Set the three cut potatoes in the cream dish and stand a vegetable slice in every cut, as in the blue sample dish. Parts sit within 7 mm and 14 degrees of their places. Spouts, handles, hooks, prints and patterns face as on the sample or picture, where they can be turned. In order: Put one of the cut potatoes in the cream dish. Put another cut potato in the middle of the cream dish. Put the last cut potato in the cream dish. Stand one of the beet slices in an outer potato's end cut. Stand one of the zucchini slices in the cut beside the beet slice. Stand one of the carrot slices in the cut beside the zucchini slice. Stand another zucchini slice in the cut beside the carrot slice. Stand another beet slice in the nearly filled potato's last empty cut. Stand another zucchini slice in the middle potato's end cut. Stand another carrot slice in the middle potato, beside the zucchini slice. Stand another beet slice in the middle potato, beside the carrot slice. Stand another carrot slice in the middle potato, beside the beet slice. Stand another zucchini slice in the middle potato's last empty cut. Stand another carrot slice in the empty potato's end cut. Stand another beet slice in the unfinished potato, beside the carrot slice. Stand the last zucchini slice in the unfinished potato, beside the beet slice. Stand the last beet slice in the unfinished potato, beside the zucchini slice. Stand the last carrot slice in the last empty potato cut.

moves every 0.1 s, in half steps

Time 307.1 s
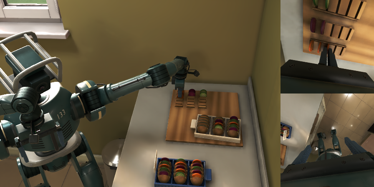C538 R413691425501600500414501450110e340653427 L541774590500600500482500402005e511692527

hold
hold
hold
hold
L500500500500500500505
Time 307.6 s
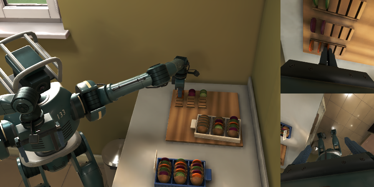C538 R413691425501600500414501450110e340653427 L541774590500600500482500402004e511692527

hold
hold
L500496500
L500488500
L501474499
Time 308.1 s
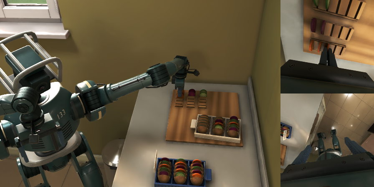C538 R413691425501600500414501450110e340653427 L541773590500600500482500402004e511691527

L503460497
L510448488
L521438470500502500500
L536444450
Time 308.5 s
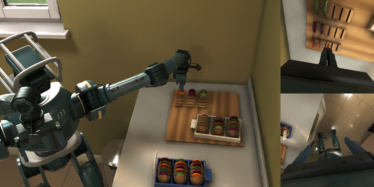C538 R413691425501600500414501450110e340653427 L543762587500600500482500402004e509687523

L548462434500502500500
L554480425
L555490421500504500500
L557494420
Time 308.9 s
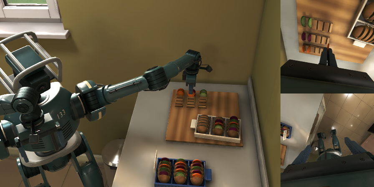C538 R413691425501600500414501450110e340653427 L555756571500600501480501402004e508687513

L558496421499502499500
L558496421499502499500
L558496421500504500500
L557494420
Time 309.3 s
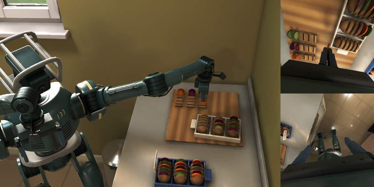C538 R413691425501600500414501450110e340653427 L567754553500600501478501403004e508690508

L558494421499502499500
L554500425499502499500
L549506432499502499500
L539514448499502499500
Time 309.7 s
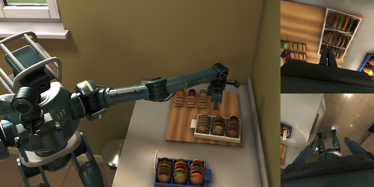C538 R413691425501600500414501450110e340653427 L579754536500600501476501403004e510696507

L521522472
L507520490
L503510497
hold
